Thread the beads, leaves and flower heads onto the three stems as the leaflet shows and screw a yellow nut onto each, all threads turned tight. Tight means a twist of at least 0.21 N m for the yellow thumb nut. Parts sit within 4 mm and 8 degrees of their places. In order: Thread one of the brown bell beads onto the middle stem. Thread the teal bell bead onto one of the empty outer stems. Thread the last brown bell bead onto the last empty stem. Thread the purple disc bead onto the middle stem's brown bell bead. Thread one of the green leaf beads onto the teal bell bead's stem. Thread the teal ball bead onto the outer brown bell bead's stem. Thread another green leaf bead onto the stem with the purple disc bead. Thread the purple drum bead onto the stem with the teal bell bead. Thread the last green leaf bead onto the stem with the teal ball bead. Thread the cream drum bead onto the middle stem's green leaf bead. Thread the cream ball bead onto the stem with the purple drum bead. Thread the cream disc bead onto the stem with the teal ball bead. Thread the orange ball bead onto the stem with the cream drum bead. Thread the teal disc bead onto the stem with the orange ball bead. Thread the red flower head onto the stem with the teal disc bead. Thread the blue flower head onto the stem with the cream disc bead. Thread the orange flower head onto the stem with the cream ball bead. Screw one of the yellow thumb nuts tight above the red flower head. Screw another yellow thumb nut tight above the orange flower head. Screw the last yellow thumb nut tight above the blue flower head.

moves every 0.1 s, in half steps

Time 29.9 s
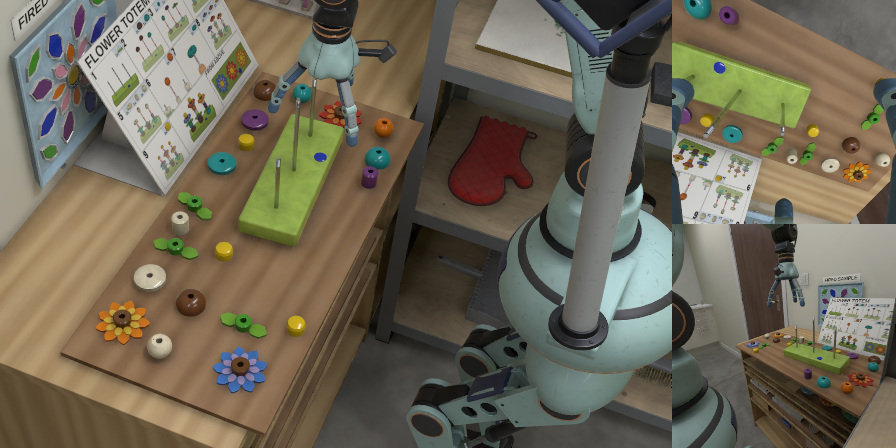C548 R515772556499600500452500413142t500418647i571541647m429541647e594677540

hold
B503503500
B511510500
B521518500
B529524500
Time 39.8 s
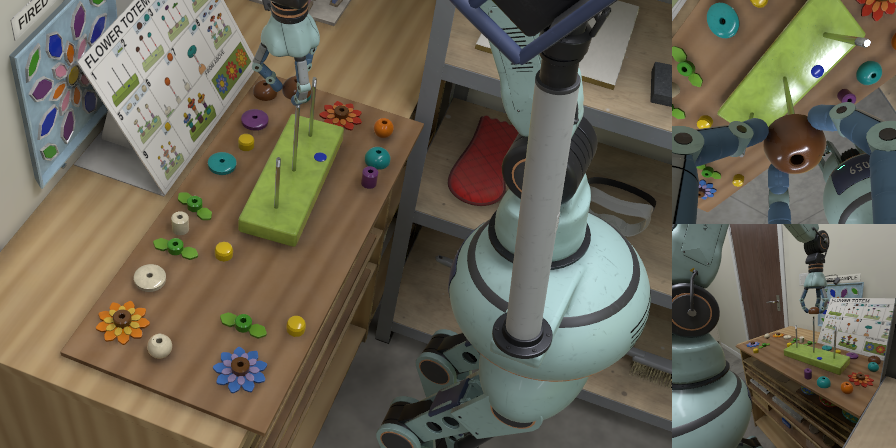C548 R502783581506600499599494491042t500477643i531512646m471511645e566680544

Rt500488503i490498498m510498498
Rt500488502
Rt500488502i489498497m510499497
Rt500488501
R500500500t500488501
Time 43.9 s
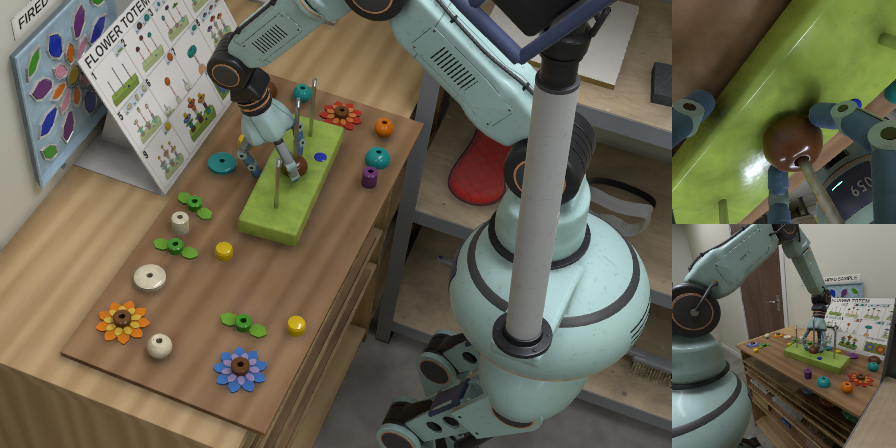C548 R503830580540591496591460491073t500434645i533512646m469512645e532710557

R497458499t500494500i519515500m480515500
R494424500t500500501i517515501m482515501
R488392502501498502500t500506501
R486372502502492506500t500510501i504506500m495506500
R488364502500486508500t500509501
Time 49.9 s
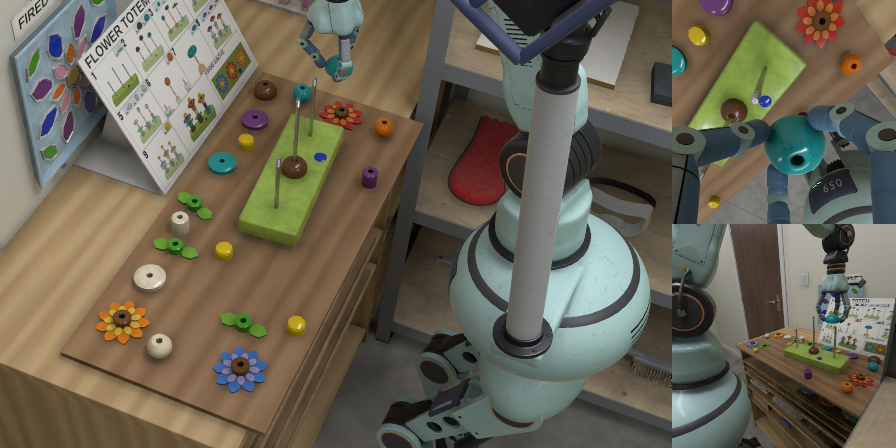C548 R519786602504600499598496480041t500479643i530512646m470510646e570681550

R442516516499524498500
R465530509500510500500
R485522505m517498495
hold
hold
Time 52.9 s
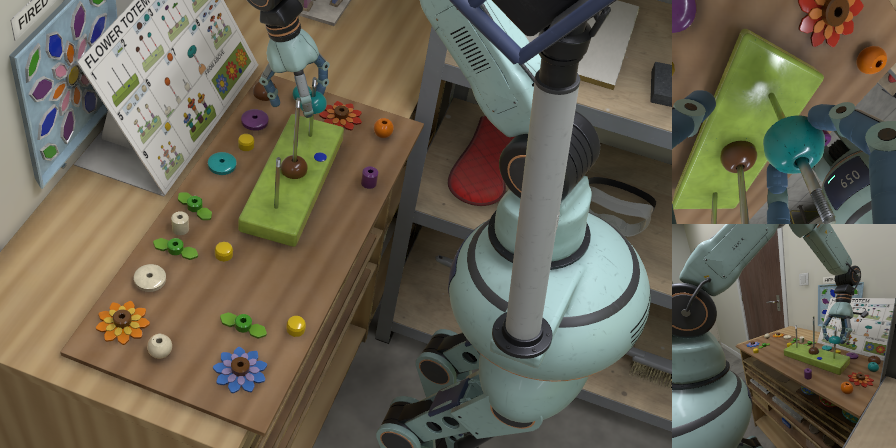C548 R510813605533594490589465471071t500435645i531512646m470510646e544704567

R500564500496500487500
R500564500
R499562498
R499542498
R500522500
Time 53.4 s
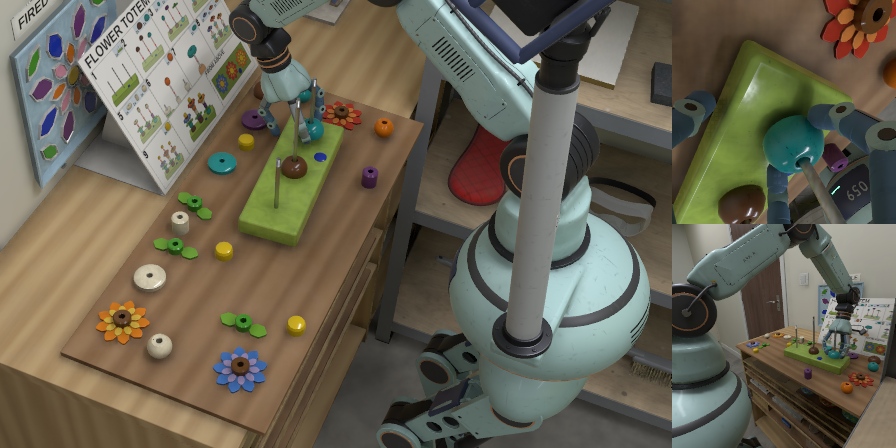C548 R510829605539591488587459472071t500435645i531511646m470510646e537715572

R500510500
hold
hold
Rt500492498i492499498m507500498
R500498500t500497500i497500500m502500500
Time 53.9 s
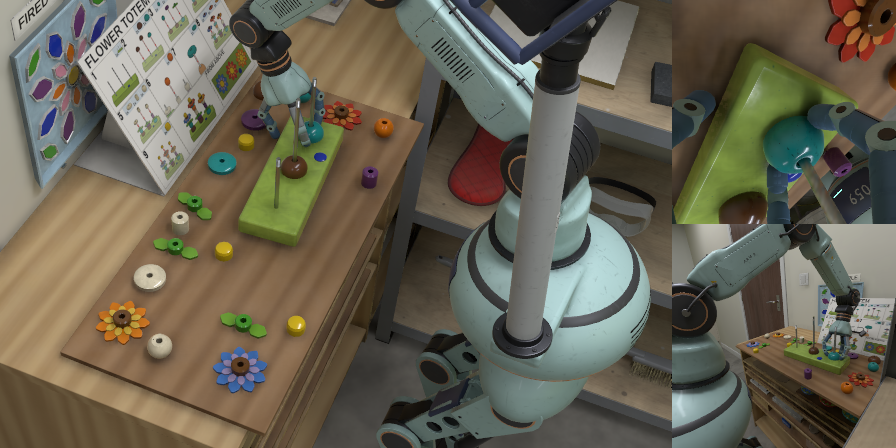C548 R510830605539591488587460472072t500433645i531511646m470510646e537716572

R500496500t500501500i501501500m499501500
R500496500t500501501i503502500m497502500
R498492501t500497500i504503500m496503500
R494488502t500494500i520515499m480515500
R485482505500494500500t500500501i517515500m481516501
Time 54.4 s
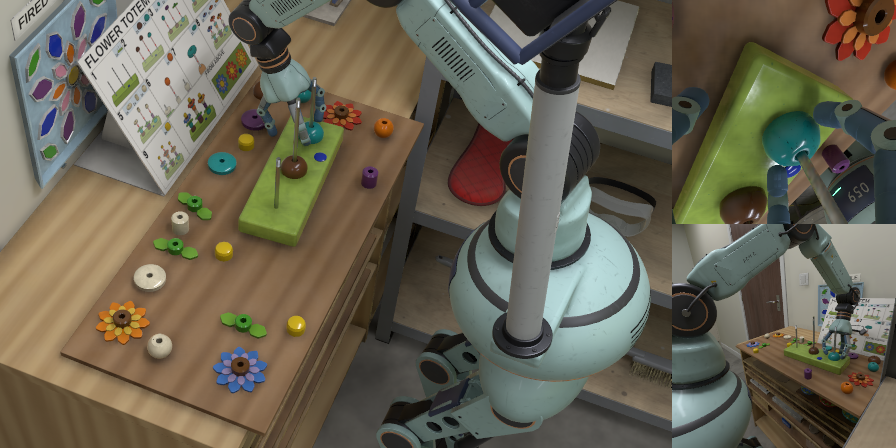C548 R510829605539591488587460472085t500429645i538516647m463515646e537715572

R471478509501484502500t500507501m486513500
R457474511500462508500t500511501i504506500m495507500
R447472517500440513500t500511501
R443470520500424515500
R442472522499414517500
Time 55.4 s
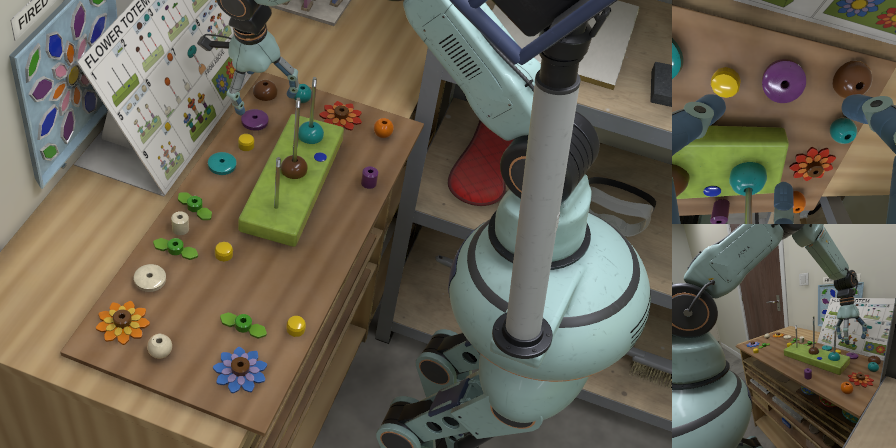C548 R488817619510598515556482581100t500442647i550529647m450529647e540708567

R510508560483410507500
R514518565483410505500
R514526565482412503500
R511530555485428500500
R507530544491448499500
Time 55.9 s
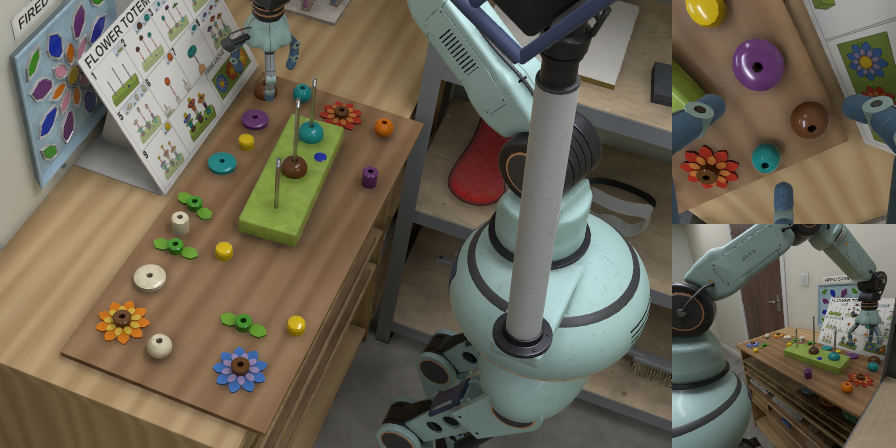C548 R491822635500600502481498598100t500442647i550529647m450529647e543716580

R506526532496470499500
R505518522498488501500
R504510511
hold
hold
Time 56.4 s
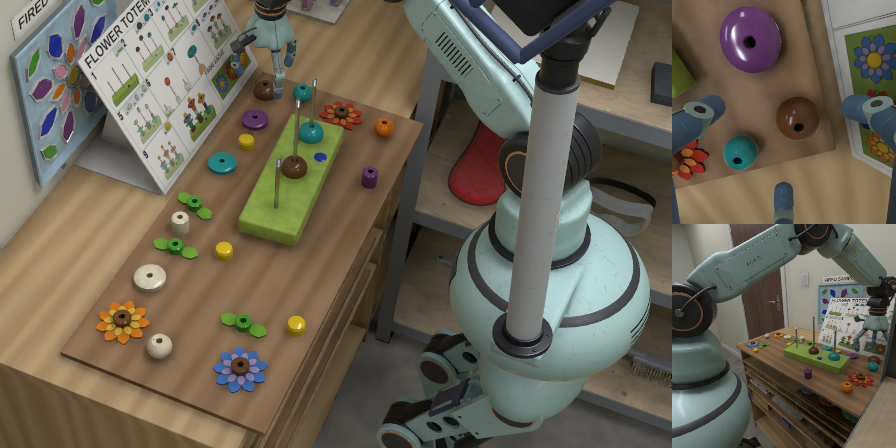C548 R492826640500600500467500594100t500442647i550529647m450529647e542722584

hold
R502518499t500511500i490494500m510495500
R502538499t500512500
R502550499i490494500m510495500
R500550500t500505500i496498500m504498500
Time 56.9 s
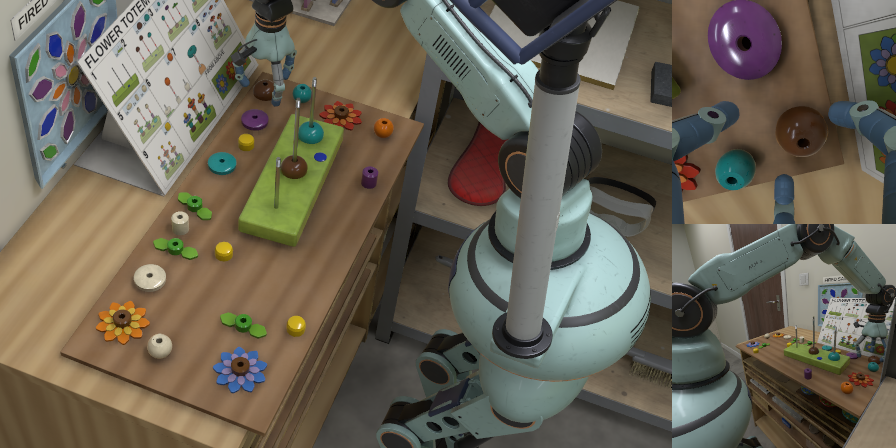C548 R492834640500600500467500595077t500453647i540523647m460524647e541725585

R500540500t500504500i496498500m504497500
R500524500t500503499i496498499m504497499
Rt500512497i484491496m516490496
Rt500506499i493496499m507496499
R500500500t500498501i503502501m497502501
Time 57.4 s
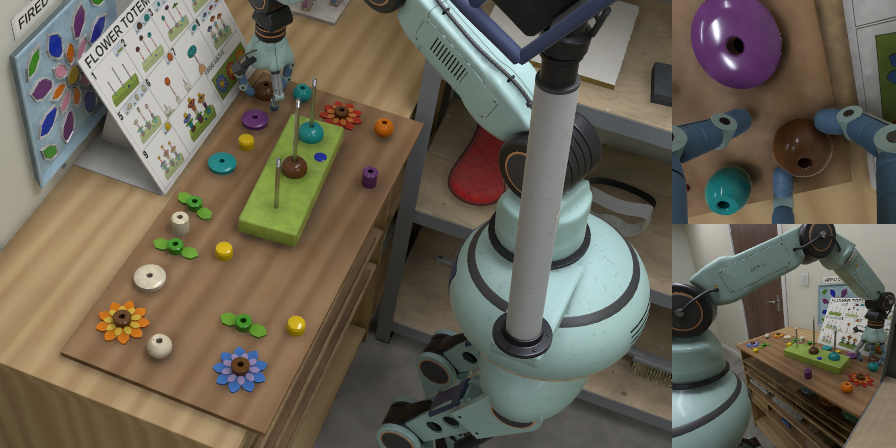C548 R492839640500600500467500595057t500463645i532517645m468517645e540729586

Ri507505502m493505502
Ri506504501
Rt500506500i495497500m506497500
Rt500512500i490494500m511494500
Rt500512500i489494500m511494500
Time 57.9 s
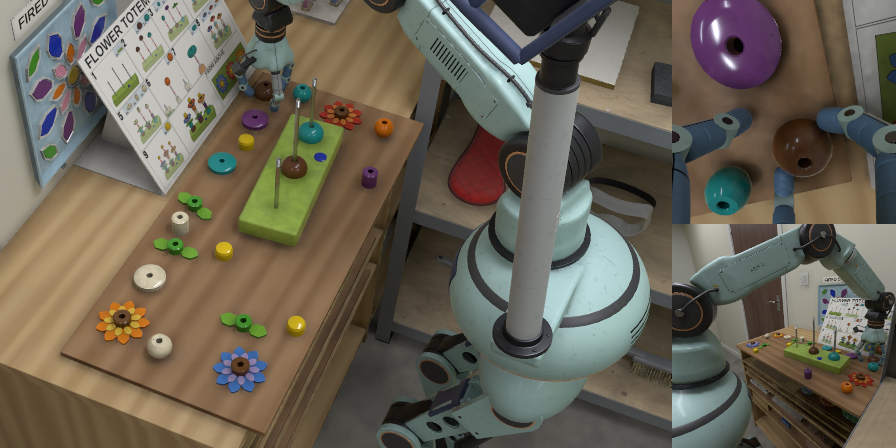C548 R492839640500600500467500595055t500466647i531518647m469518647e540729586

Rt500512500i489494500m508496500
Rt500501499i496498498m505498498
Rt500502498i490496496m511495496
Rt500506496i484493493m517492493
Ri483493493m518492493
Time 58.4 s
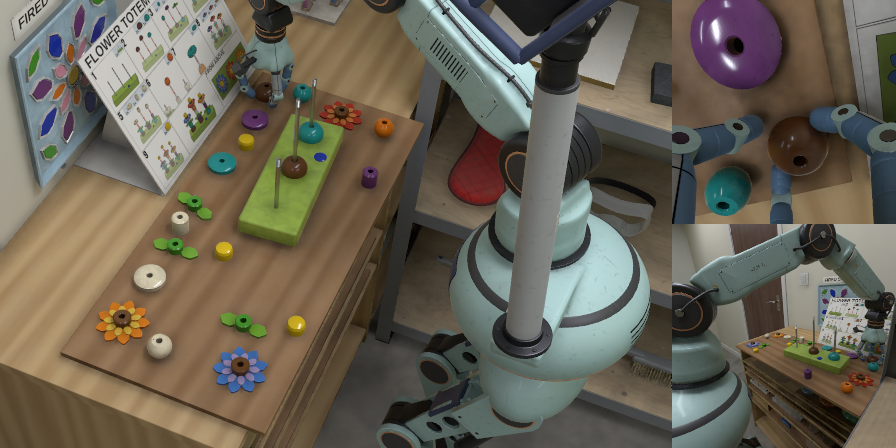C548 R492839640500600500467500595044t500475644i530513646m470513646e540729586

Ri483494494
hold
Rm517496495
hold
R499496498
R501474489
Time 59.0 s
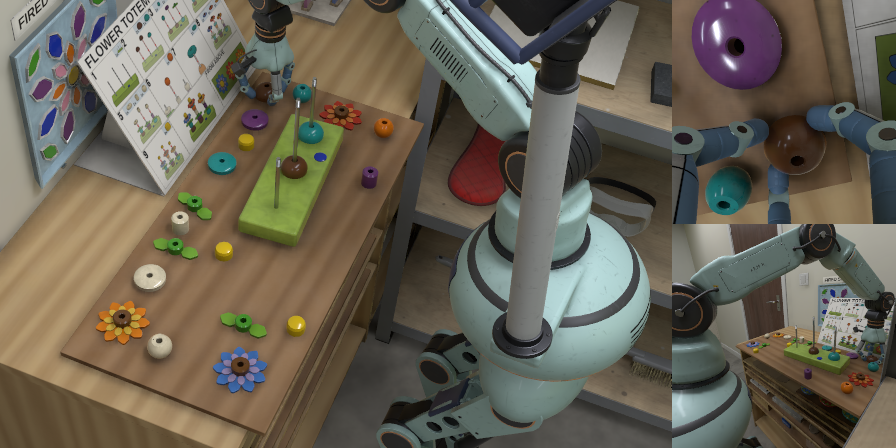C548 R492838640500600500467500595041t500478643i530511645m470511646e540728586

R501448477
R502422451500504500500
R502408426500510500500
R503404409502516499500
R505406402502522499500
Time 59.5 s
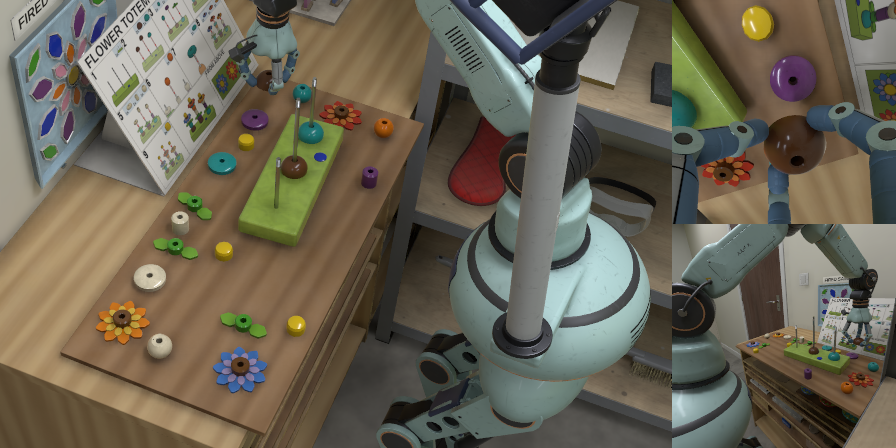C548 R493819625499600501474498597041t500478643i530511645m470511646e545708574

R504408398500524500500
R504408396499526498500
R504412398499526498500
R504412398500526500500
R504412396502526499500
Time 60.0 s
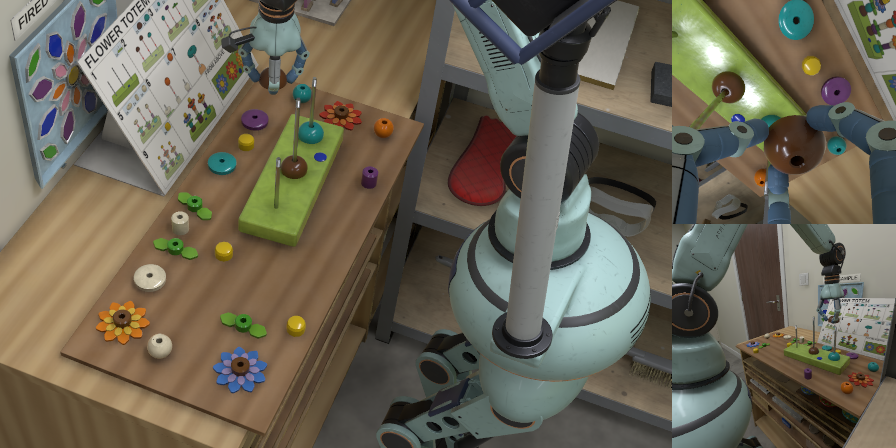C548 R494792595499600504500496600041t500478643i530511645m470511646e557688553

R503412394501526497500
R503416394499524498500
R504424392499524498500
R505440394499524498500
R505462400499524498500
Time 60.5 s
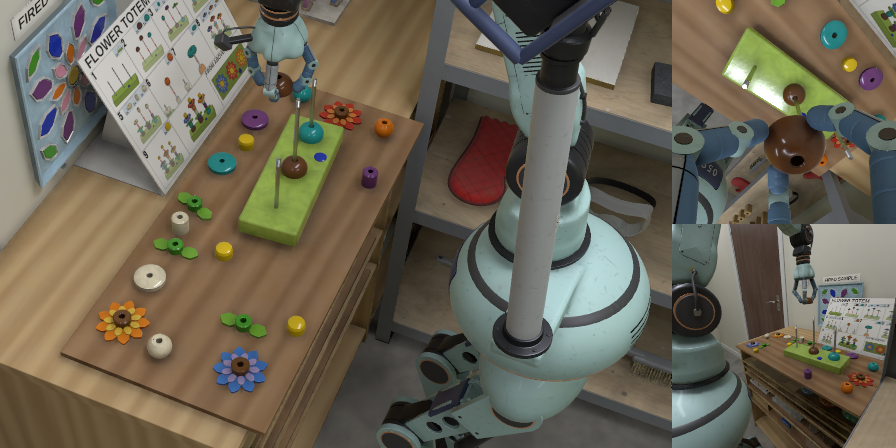C548 R496772566501600505523495597041t500478643i530511645m470511646e571678538

R502502418500518500500
R501540437500512500500
R500578460
R500602479
R501592489
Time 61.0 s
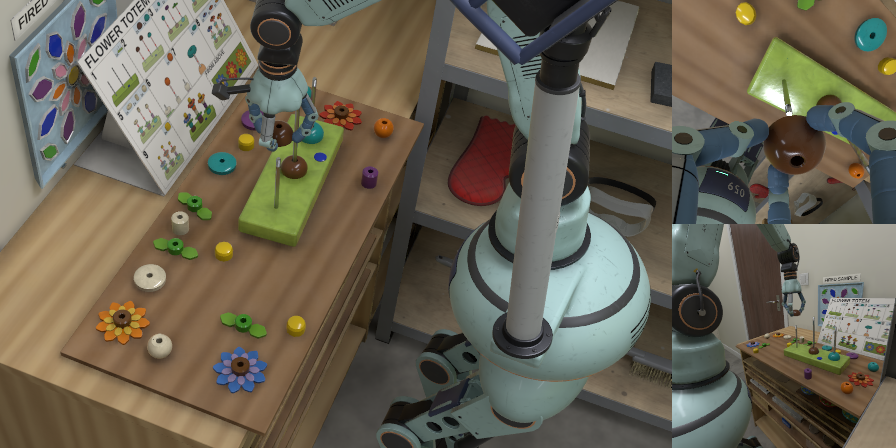C548 R497790553502600505530494595041t500478643i530511645m470511646e568679536

R501562497
R502532499500502500500
R500510500
hold
hold
Rt500492501
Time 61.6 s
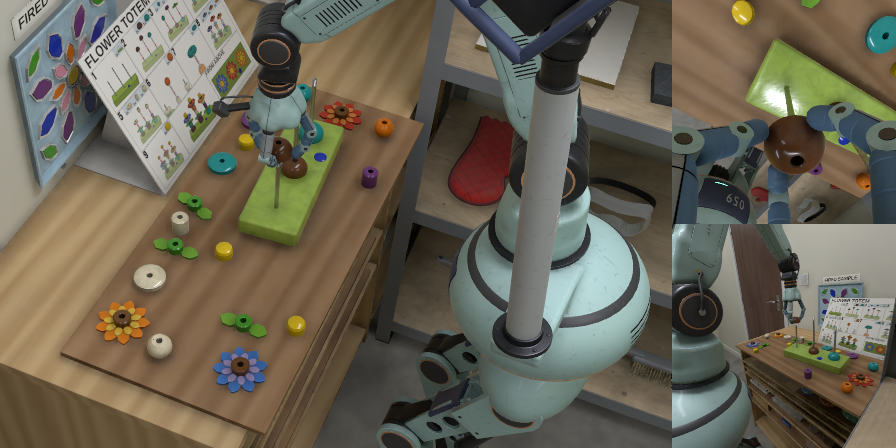C548 R497796553502600505531494595041t500478643i530511645m470511646e563681537

Rt500488503i490498498m510498497
Rt500488503
Rt500488502
Rt500488501
Rt500488501
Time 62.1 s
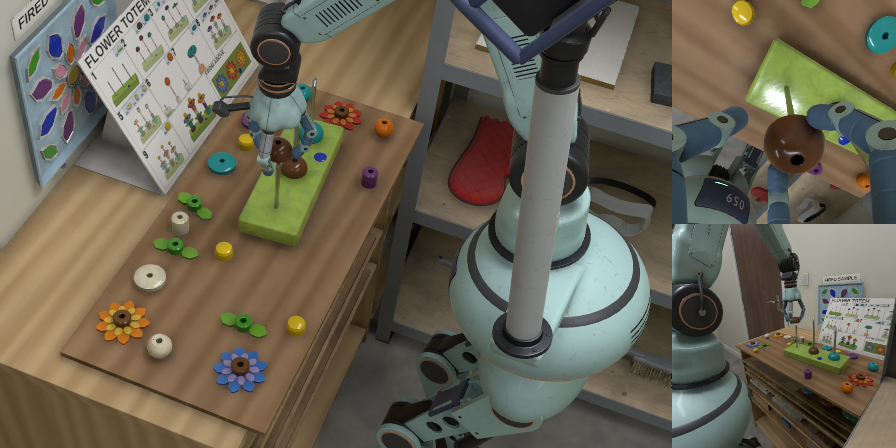C548 R497796553502600505531494595055t500458646i531510646m470511646e563680537

Rt500488500
Rt500488500
Rt500488499
Rt500488499
hold
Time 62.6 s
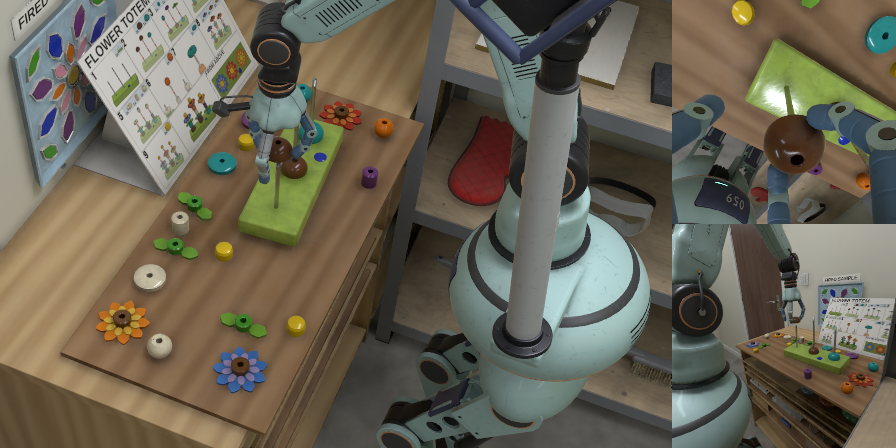C548 R497796553502600505531494595067t500440646i531510646m470511646e563680537

hold
R503508501
R503516503
R503520503
R501522502
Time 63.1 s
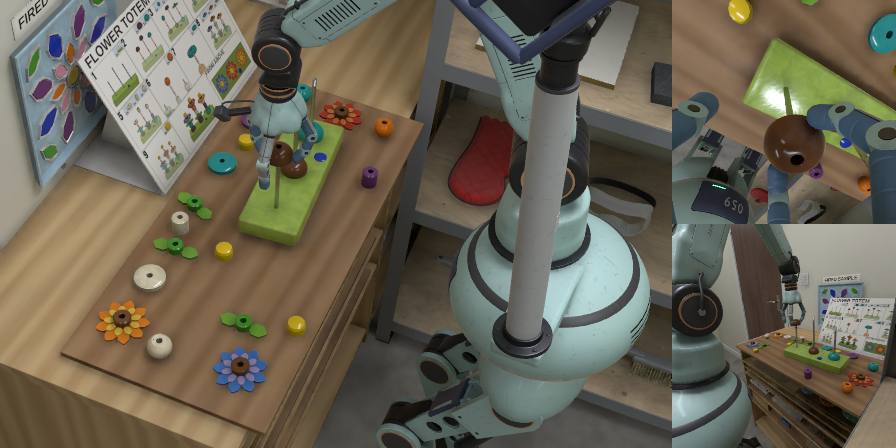C548 R497799554502600505531494595069t500437645i531510646m470511646e562681537

R500526500502500499500
R501532497508500498500
R499542496517498495500
R499552496525498492500
R497556497531500491500
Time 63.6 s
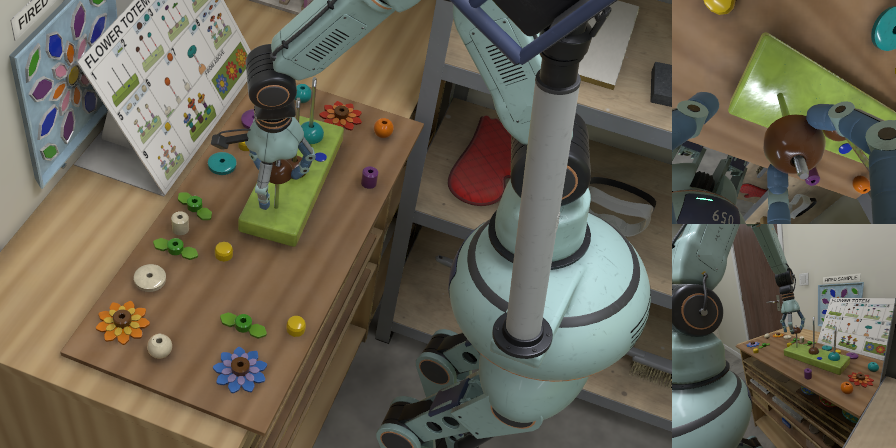C548 R497811554507598520530479593069t500437645i531510646m470511645e554685536

R499556496532500490500
R499556496529500493500
R499556496524500495500
R499554498513500496500
R501552497
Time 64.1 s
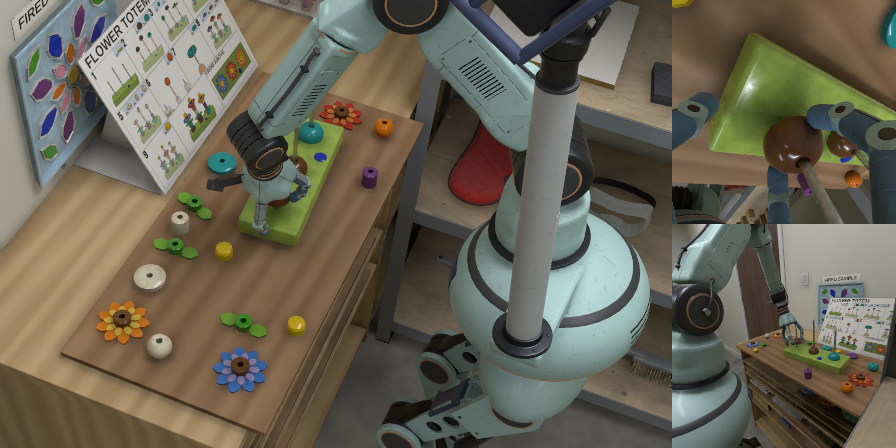C548 R497826554512591539528459587069t500437645i531510646m470511645e539696531

R502538499
R500522500
R500508500
hold
hold
Rt500494499i495499499m505499499
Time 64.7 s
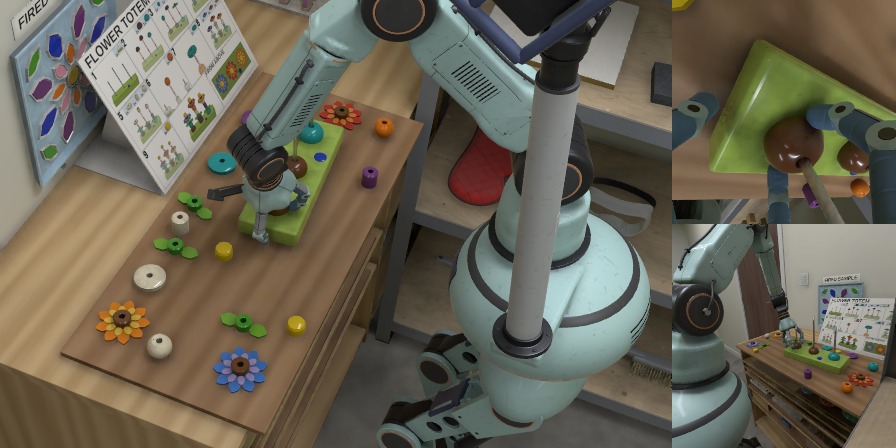C548 R497830554512591539528460587069t500437645i531510646m470511645e535699531

R500498500t500501500i499500500m501500500
R500496500t500499500i502501500m498501500
R500494500t500498500i503503500m497502500
R499480498t500492500i514511500m486511500
R499460496t500496501i519516501m480516501
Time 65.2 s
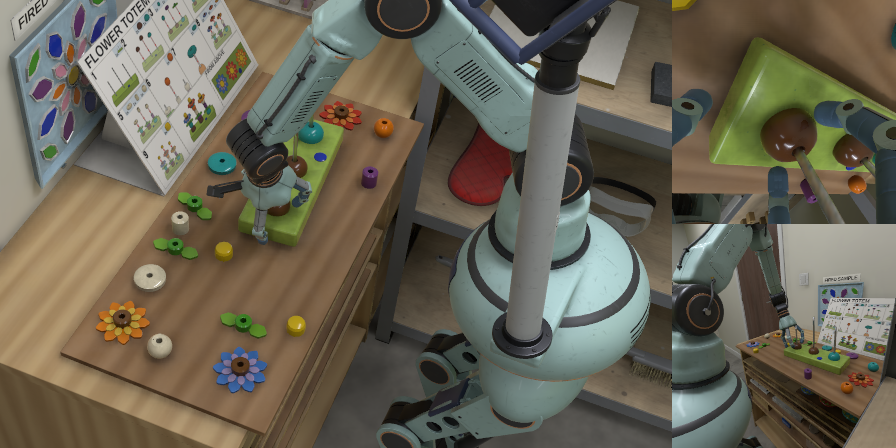C548 R497827553512591539528459587086t500431645i539516646m462516646e536698531

R498428492t500502501i515514500m484514500
R496398489500502500500t500508501i508509500m491509500
R496382487496506501500t500510501
R495382491494510500500t500508500m499502500
R491392505490514501500i500501500
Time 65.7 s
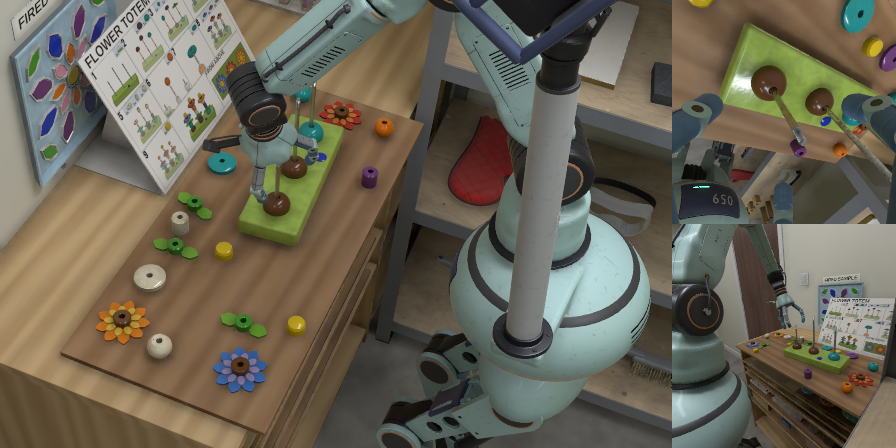C548 R496798551513593535533463587100t500441647i550528647m450528646e552685531

R488404521489520504500t500502500
R487422540489522505500
R486442557489522505500
R482460579487522506500
R480474598487520506500
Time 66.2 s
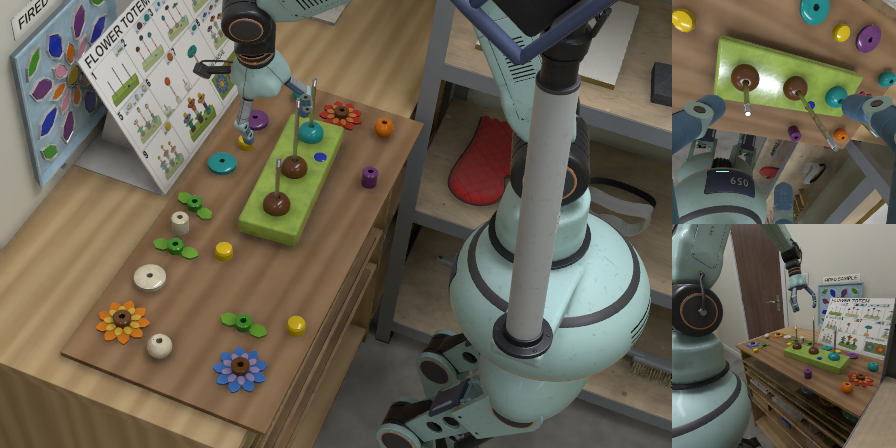C548 R492781566513597521552476582100t500442647i550529647m450529646e560682536

R479490615490520507500
R479504622490522507500
R478520620490522507500
R481536615492520509500
R483558601493520511500
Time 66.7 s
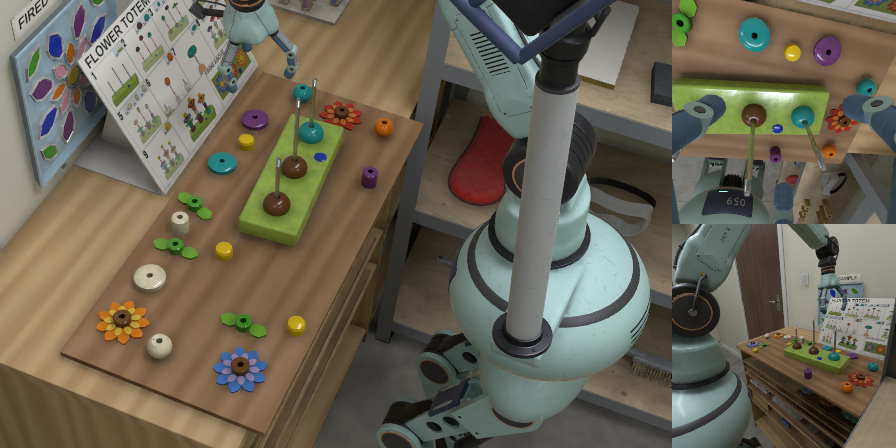C548 R486786597509599508568488572100t500442647i550529647m450529646e552690551

R487580586493522511500
R488598569493520511500
R491614557493518511500
R493618550497516509500
R491614547499512509500
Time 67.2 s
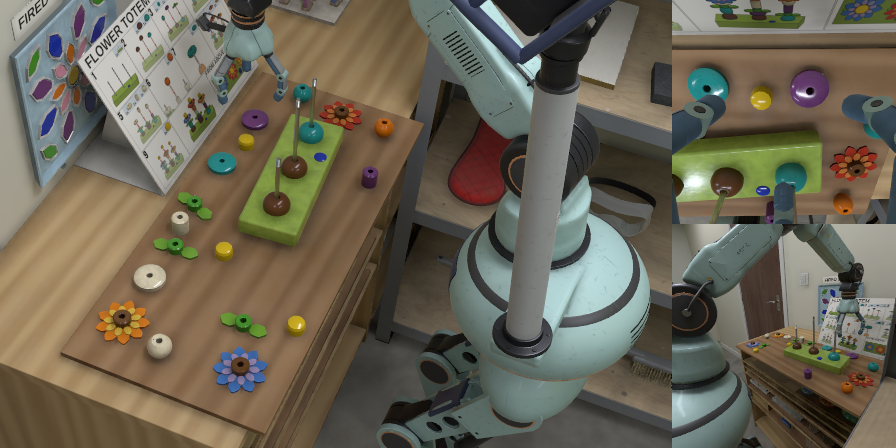C548 R483814615502600500580498559100t500442647i550529647m450529646e542706567

R492592536
R496566526501502502500
R497534511
hold
hold
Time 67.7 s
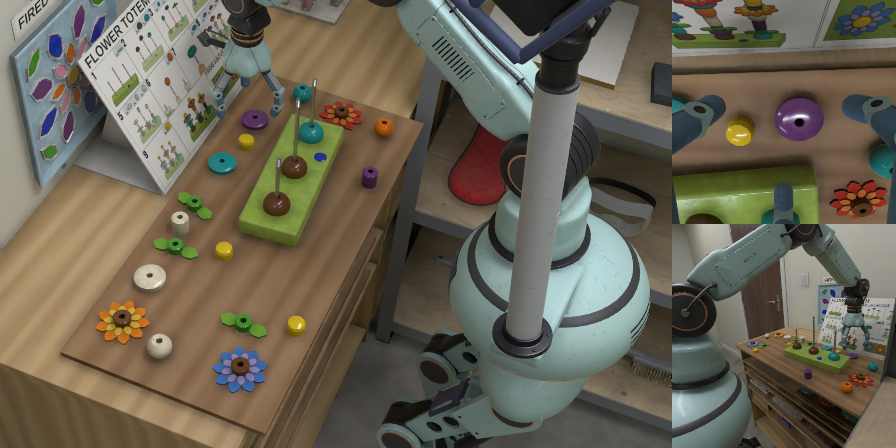C548 R482826619500600500581500558100t500442647i550529647m450529646e538716573

hold
R500520500t500505500i495497500m506497500
R502540499t500511500i490494500m511494500
R502550499t500511500i490494500
R500550500t500508500i496498500m505498500
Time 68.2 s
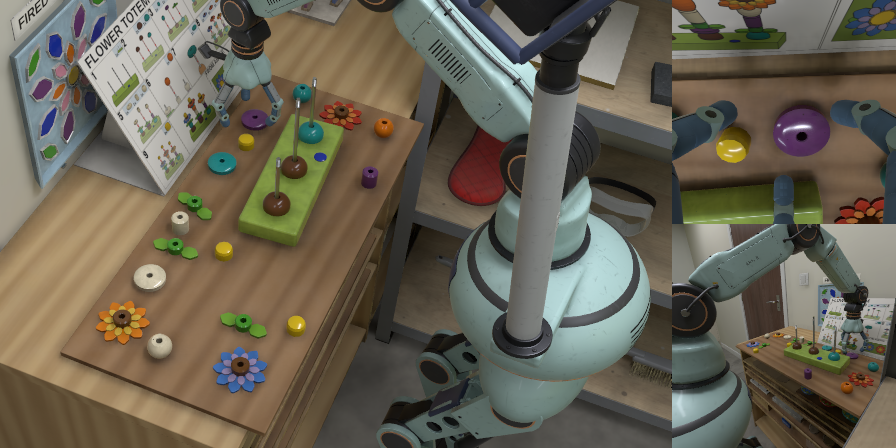C548 R482834619500600500581500558079t500452647i541524647m459523646e536720575

R499540498t500499500i498499500m502499500
R499524498t500507499i489494498m511494498
R500510500t500501500i499500500m501499500
R500504500t500509499i490495499m509494499
Rt500498500i503502501m496502501
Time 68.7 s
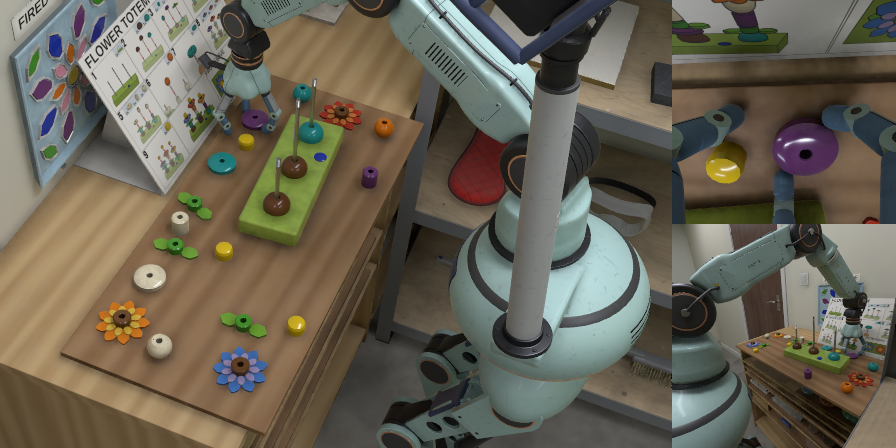C548 R482839619500600500581500558064t500459646i535520646m466519646e535723576

R500500500
Ri505503501
Rt500506500i494497500m506497500
Rt500512500i490494500m510494500
Rt500512500i489494499m510494500
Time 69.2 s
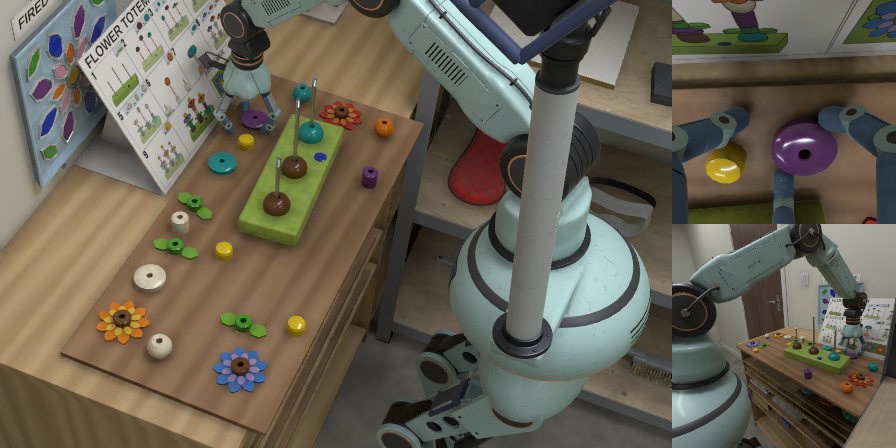C548 R482839619500600500581500558059t500464646i533519647m467518647e535723576

Rt500511500i499499500m500501500
Rt500499500i497499499m503500499
Rt500501499i491496498m509497498
Rt500505497i485492495m516492495
Rt500511496i481491493m519490493
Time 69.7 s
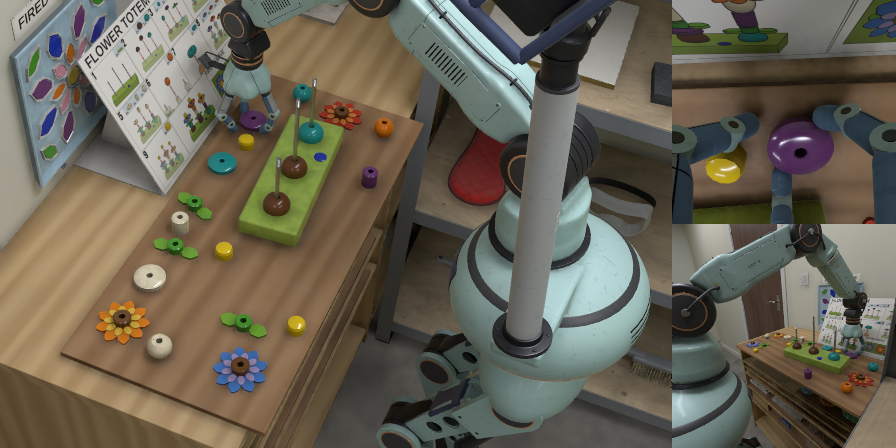C548 R482839619500600500581500558050t500472644i532514646m468515646e535723576

Rm519492494
Rt500504499
Ri482496495
Rm518496495
R500496500
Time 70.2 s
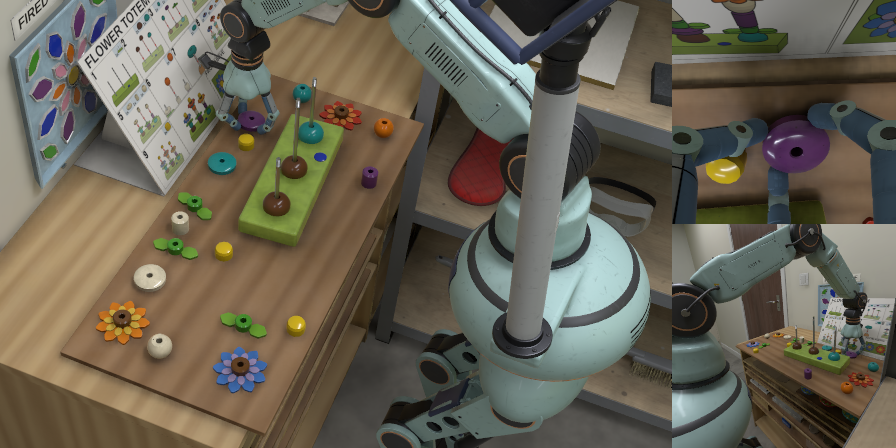C548 R482839619500600500581500558044t500477643i532511645m468512646e535723576

R501474497
R504446492500502500500
R512414477500508500500i482498495
R520394462500516500500
R524386451501526497500
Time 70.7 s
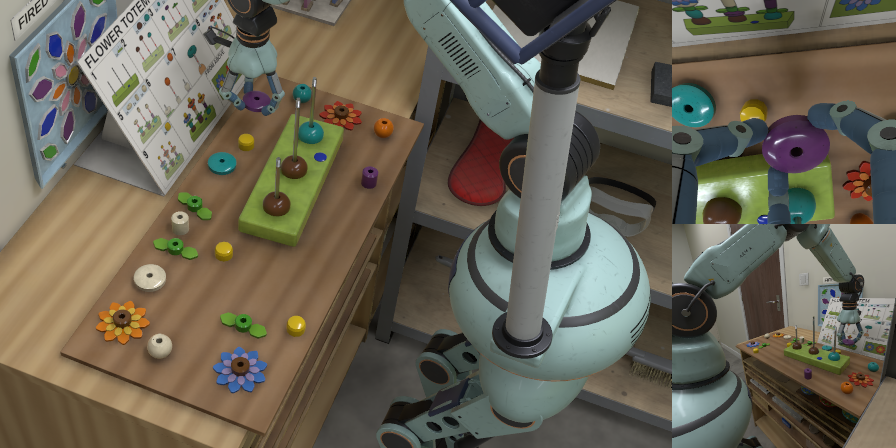C548 R485819613500600501586500551044t500477643i532511645m468512646e540710570

R527384446501538496500
R527384446501542496500
R529386445499542496500
R532392440499544496500
R532404436498544494500
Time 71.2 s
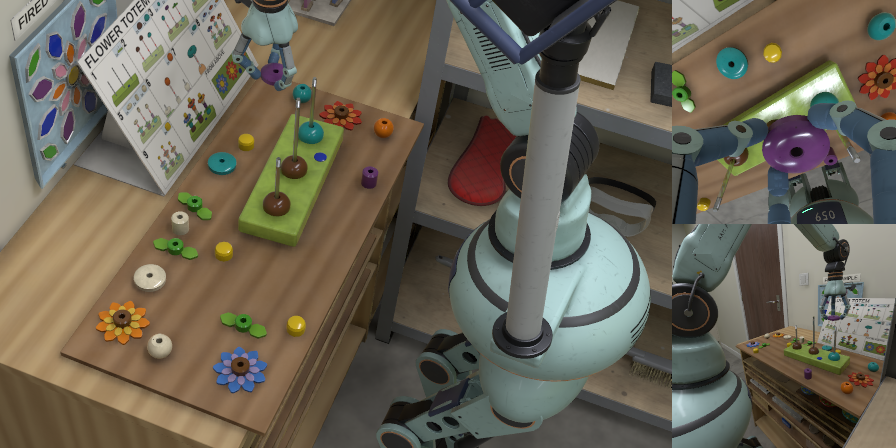C548 R493789598502600501599498514044t500477643i532511645m468512646e555689555

R536436428498540494500
R537468424498536494500
R534490433499526496500
R526498448499512498500
R515500472499504498500
